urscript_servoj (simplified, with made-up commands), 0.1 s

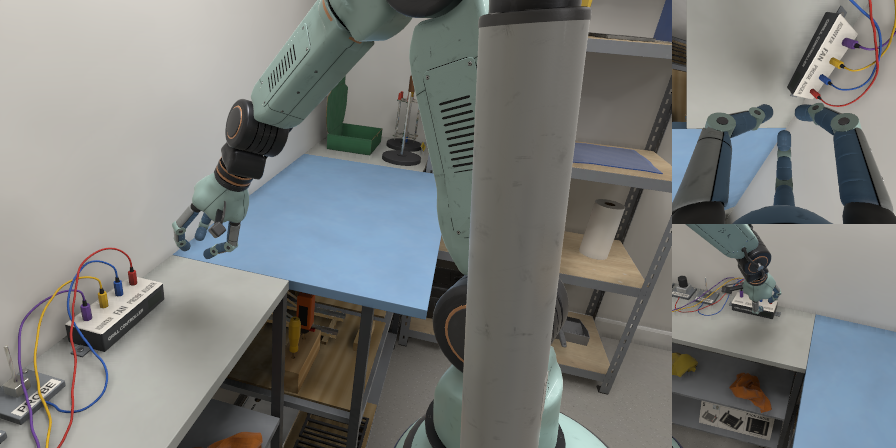R joints 7 7 120 28 20 -42, 487 -21 160, 46 9 -89, 87 18 47, 30, tips 0 -23 147, 20 12 146, -20 12 146. Torso joints 258. Base. Camera -88 482 556, 46 -78 -42, -84 -54 7
servoj([0.1162, 0.1168, 2.0993, 0.4854, 0.3465, -0.7364])
rq_move(201)
set_thumb([0.000, -0.023, 0.147])
set_index([0.020, 0.012, 0.146])
set_middle([-0.020, 0.012, 0.146])
set_torso([0.258])
set_base([0.000, 0.000, 0.0000])

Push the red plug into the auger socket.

halt
